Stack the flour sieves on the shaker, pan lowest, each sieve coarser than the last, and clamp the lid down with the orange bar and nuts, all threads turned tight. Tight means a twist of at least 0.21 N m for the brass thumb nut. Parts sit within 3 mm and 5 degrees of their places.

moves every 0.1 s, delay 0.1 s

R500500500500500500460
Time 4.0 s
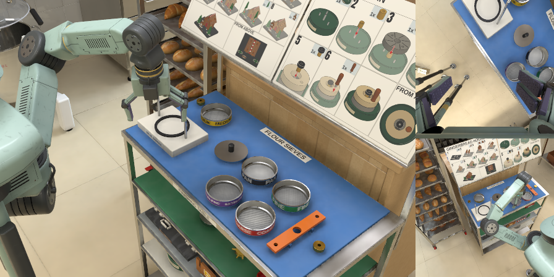C539 R467680489504599514600495503120e392654523

R504502501501502500460
R510506503502505500460
R517512506503509500460
R524516509505514500460
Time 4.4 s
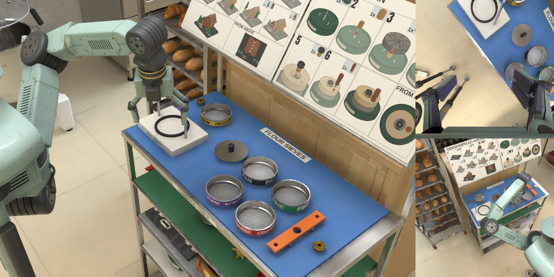C539 R469682490505599516600496498103e394654523

R529519511506516500460
R532520512507517499460
R532520511507517499460
R532520511507518498460
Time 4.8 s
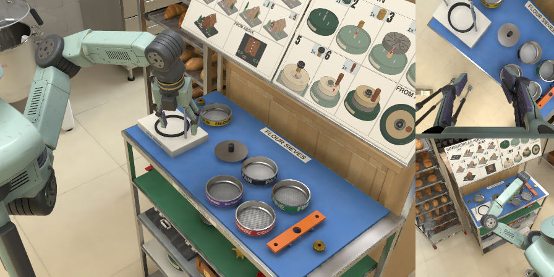C539 R482690495509597522597497475066e401658525

R532521511506518498466e516517506
R532520512506517497500e514517506
R531520511506517496500e512517506
R531520511506517496500
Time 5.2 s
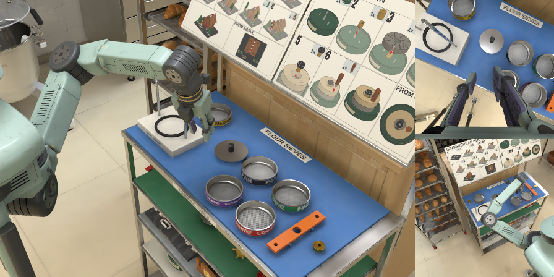C539 R495698500517595528587498451030e409664527

R532521511506518496500
R532520511506518496500
R531519511505517495500
R531520511505517494500
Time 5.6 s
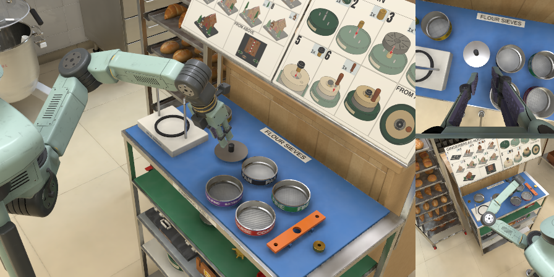C539 R507706504528591529574499433028e413670529

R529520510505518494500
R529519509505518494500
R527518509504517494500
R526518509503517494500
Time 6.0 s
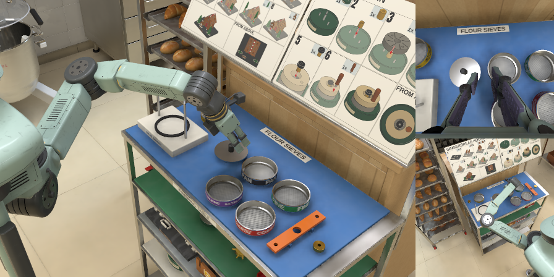C539 R519714508541587527555500417028e415678531

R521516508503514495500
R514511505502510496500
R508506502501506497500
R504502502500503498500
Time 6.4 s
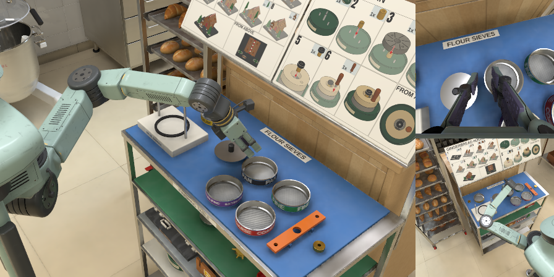C539 R528721511552583521536501407028e415686533

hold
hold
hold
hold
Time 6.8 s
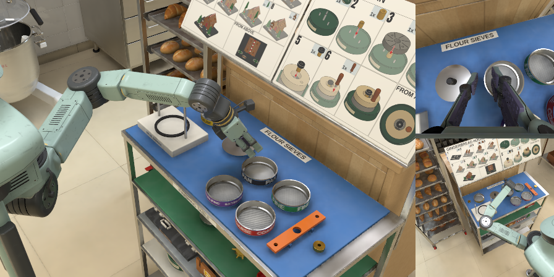C539 R529721511553582520535500406028e414687534

R500501500
R501506500
R503512500
R504517501
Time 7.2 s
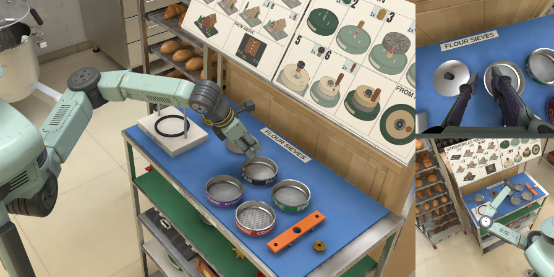C539 R529723511553582520535500406028e414687534

R505518501
R504516501
R504514501
R502508501
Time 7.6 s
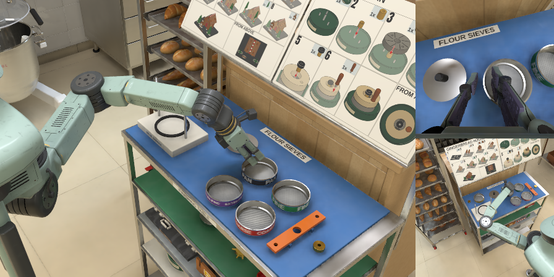C539 R531730512553582520535500406028e416691534

hold
hold
R500500500500500500472
R500500500
hold
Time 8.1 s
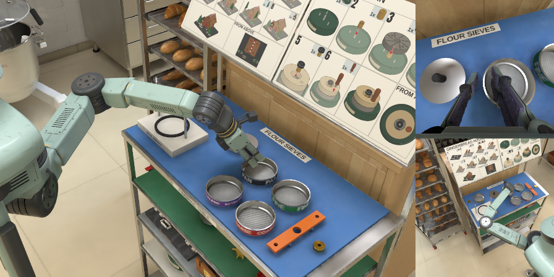C539 R531731512553582520535500406027e416692534

hold
hold
hold
hold
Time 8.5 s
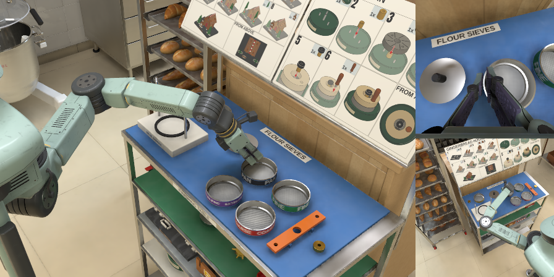C539 R531731512553582520535500406006e416692534

hold
hold
hold
R498489501500499500500
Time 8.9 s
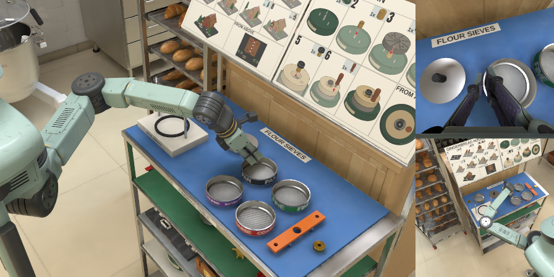C539 R531731512553582520535500406006e416692534

R495477503500497500500
R487465508500492500500
R478459514500488500500
R470457518499485500500
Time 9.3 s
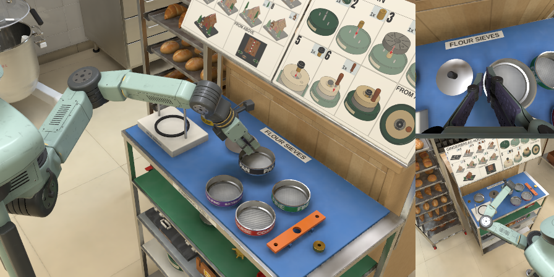C539 R528721514551582524542501409006e414687534

R466458521500484500500
R465460522500484500500
R465463522500485500500
R463464523500485500500e476483497
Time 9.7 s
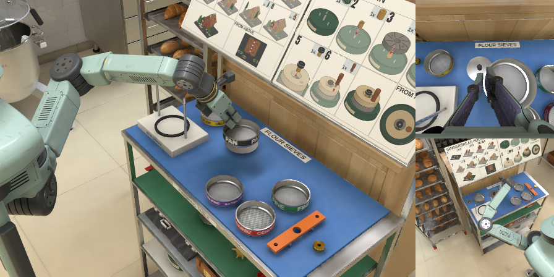C539 R513704523545582535561500421006e405676533

R461464524500485501500
R460466525500485501500
R460469525500485500500
R457471526500484500500
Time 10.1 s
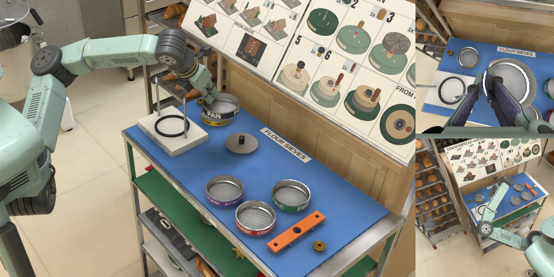C539 R497689533536582544576501435006e394669531

R455475526500484500500
R453484527500484500500
R451493528500483500500
R452504526500483500500e468505497
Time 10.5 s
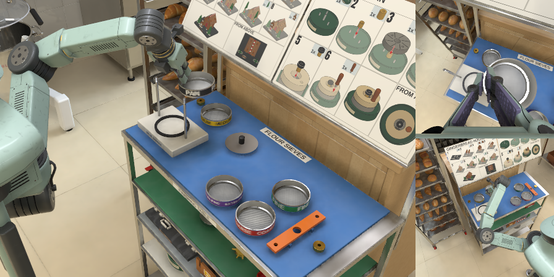C539 R478680543526582551589500454005e381664528

R454512523500483500500
R464514518500486501500
R476512512499491501500
R488507506
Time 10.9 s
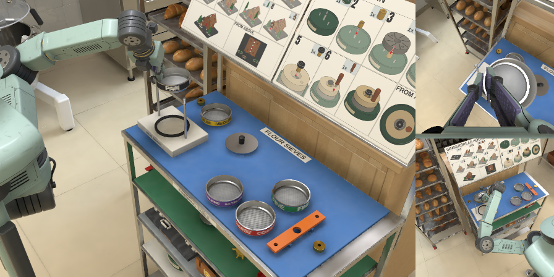C539 R462684551515582555596500473005e369667527

R495503502500498500500
hold
hold
R501509500
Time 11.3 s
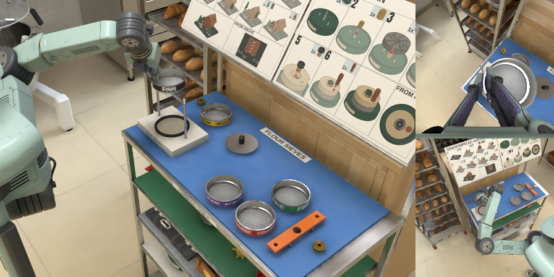C539 R459686553512582555597501477005e366667526

R501520500
R500533501500500501500
R500543501
R500549500500500501500
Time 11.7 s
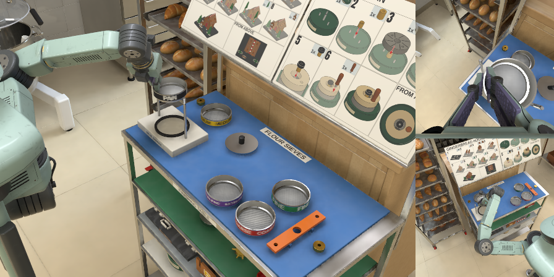C539 R459696553511582556597502477005e366670527

R500550500500500501500
R500545500500501501500e498522506
R500539500
R500526499500500500500
